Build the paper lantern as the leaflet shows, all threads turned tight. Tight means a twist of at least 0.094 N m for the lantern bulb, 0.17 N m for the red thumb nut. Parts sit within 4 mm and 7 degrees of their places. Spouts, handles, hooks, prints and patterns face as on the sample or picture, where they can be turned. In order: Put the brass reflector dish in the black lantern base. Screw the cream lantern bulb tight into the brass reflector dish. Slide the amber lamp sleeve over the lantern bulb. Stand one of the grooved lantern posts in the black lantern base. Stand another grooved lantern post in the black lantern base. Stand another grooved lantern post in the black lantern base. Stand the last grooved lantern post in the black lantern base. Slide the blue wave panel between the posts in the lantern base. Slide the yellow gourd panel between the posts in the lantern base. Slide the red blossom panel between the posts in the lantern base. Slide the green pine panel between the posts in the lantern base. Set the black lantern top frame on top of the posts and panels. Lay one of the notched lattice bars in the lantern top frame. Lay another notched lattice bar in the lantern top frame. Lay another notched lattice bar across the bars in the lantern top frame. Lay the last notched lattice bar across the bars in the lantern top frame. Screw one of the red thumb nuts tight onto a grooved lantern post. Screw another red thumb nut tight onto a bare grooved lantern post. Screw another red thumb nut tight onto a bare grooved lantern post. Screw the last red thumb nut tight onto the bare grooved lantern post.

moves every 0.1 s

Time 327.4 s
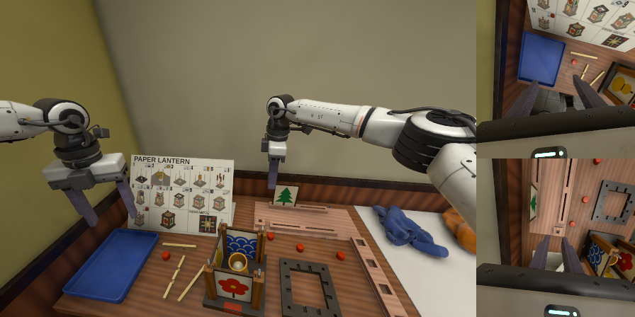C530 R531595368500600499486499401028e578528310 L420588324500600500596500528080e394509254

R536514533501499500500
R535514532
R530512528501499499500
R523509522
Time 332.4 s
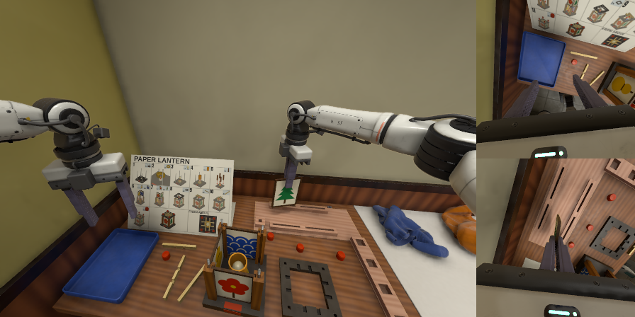C530 R544597368500600501521501402005e589528307 L420588324500600500596500528080e394509254

R486478457498476500500
R485478457498476500500
R486478457499476500500
R486477457499476500500
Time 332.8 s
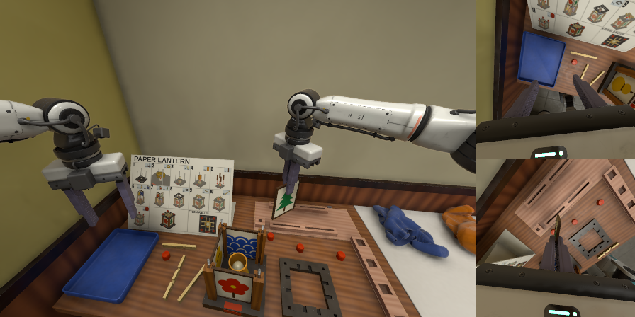C530 R538587349500600501555501416005e597524302 L420588324500600500596500528080e395509254

R485477457499475500500e507489493
R485478457499475500500e504488494
R486478457498476500500
R486478457498476500500
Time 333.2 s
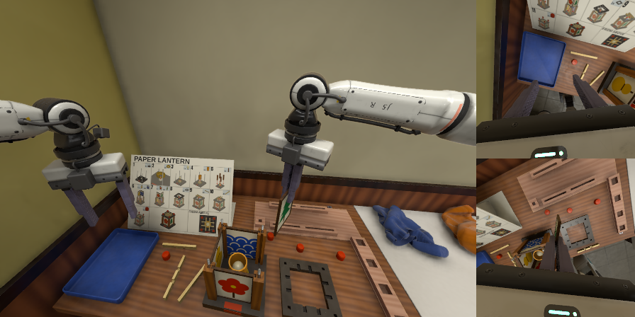C530 R532577330500600501582501442005e600520299 L420588324500600500596500528080e395509254

R485477458499476500500
R486478459499476500500
R487481464499479500500
R490485471499484500500
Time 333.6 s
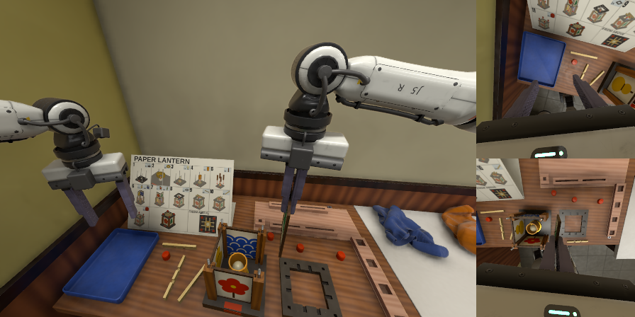C530 R526568312500600501597500474005e599516298 L420588324500600500596500528080e395509254

R494492484499491500500
R498498495499497500500e499496499
hold
hold
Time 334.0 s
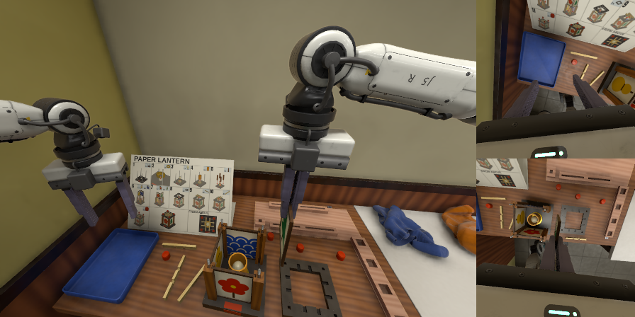C530 R525566308500600500598500482005e598514298 L420588324500600500596500528080e395509254

R489501503
R479504505
R475507505
R477510504
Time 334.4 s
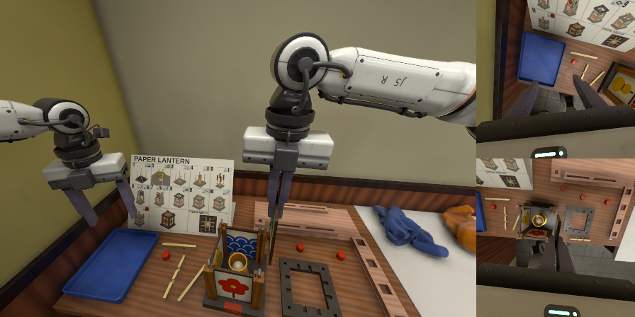C530 R518567310500600500598500482005e591513301 L420588324500600500596500528080e395509254

R487515502
R496518501
R500516500
R500511500
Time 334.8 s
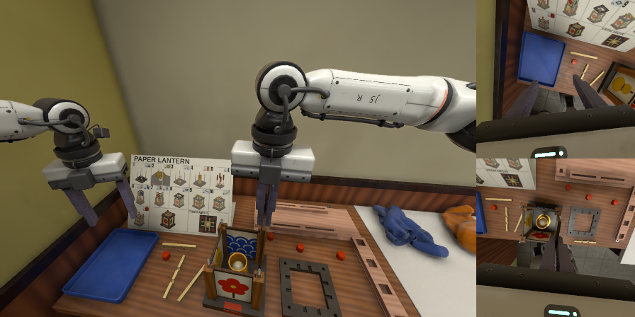C530 R514574310500600500598500482005e588516304 L420588324500600500596500528080e394509254

R500509500
R500508500
hold
R500501500
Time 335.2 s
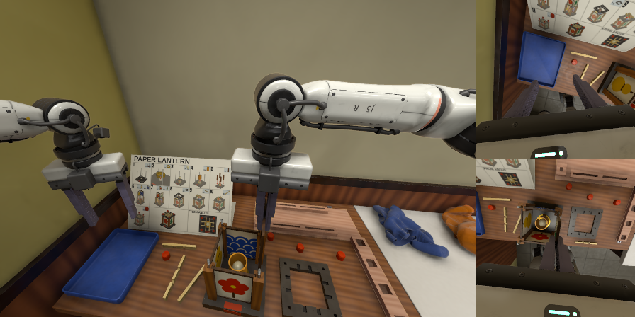C530 R514578310500600500598500482005e588517304 L420588324500600500596500528080e394509254

hold
hold
R500513500e501502500
R500527500e502508502
R501534500e502512503
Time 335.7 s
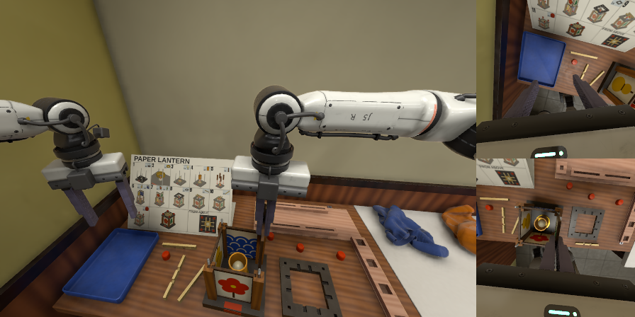C530 R514583310500600500598500482005e589519305 L420588324500600500596500528080e395509254

R501535500e501515504
R500536500e501516504
R500536500
R500532500
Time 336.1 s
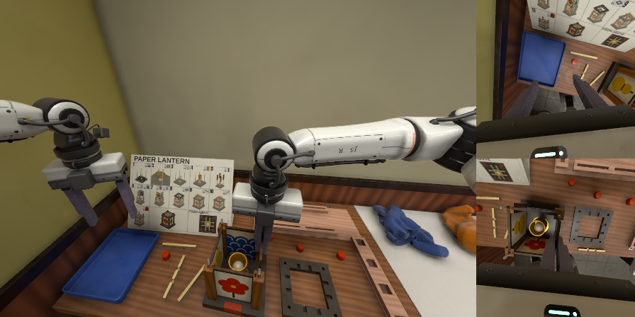C530 R514600310500600500598500482005e589525306 L420588324500600500596500528080e395509254

R499525500
R500518500
R500511500
R500508500
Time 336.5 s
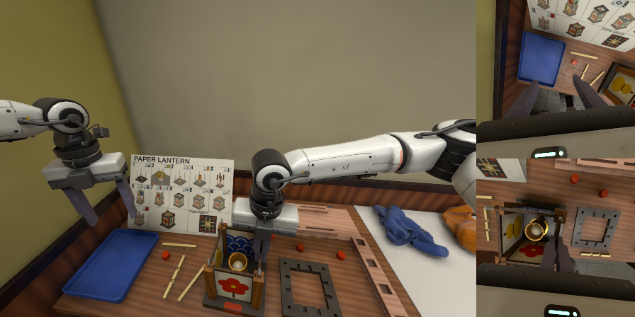C530 R514608310500600500598500482005e588530307 L420588324500600500596500528080e395509254

R500508500
R500505500
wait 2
R500500500500500500515
hold
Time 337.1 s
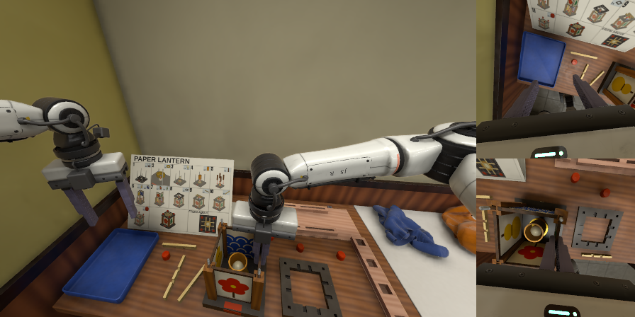C530 R514610310500600500598500482005e588531308 L420588324500600500596500528080e395509254

hold
hold
hold
hold
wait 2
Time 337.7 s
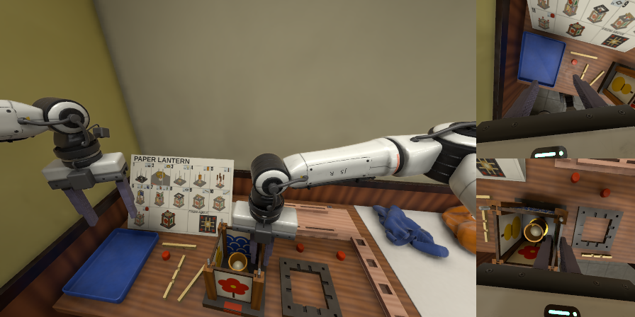C530 R514610310500600500598500482020e588531308 L420588324500600500596500528080e395509254

R500486500
R501471501
R506464502500503500500
R513464504500509500531
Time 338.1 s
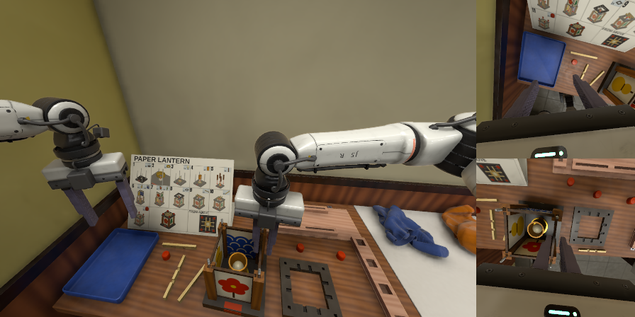C530 R516598311500600500598500478020e590526306 L420588324500600500596500528080e395509254

R520478506500522500500e518489489 L500500500
R525495507499534500500e521496488
R529509509499539500500e524504487
R533518511500540500500e526509485
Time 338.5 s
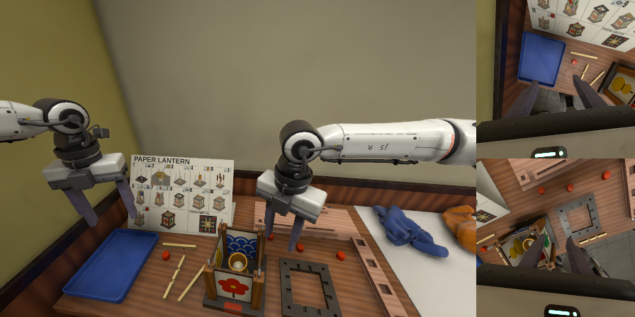C530 R528597315500600500574500433051e600525301 L420588324500600500596500528080e394509254

R534527511500540499500
R533534510500539499500
R531539509500536500500
R529542509500534500500
